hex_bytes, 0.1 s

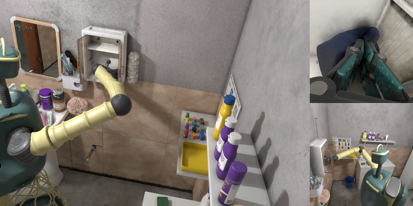R -186 859 1649, 52 46 72, 81 0 -59, 5. Base. Camera 2110, 6 55 83, 99 -11 0

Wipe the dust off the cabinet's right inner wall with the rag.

7E47737CA8BB805798F67800800800
